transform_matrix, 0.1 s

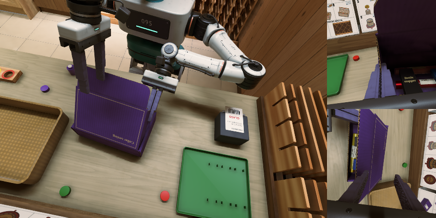R 541 -9 1148, 36 1 -93, 93 -2 36, 65. L 518 152 983, 91 2 -42, 3 -100 2, 2. Base. Camera 770 248 1555, -47 -9 -88, -32 94 8
right matrix: 0.013 0.932 0.361 0.541 1.000 -0.018 0.012 -0.009 0.018 0.361 -0.932 1.148; gripper: 0.065
left matrix: 0.417 0.033 0.908 0.518 0.035 -0.999 0.020 0.152 0.908 0.024 -0.418 0.983; gripper: 0.002
base: 0.000 0.000 0.000

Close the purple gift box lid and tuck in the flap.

right matrix: -0.001 0.924 0.381 0.523 1.000 0.000 0.002 0.027 0.002 0.381 -0.924 1.131
left matrix: 0.421 0.040 0.906 0.519 0.048 -0.999 0.022 0.154 0.906 0.034 -0.422 0.982; gripper: 0.000
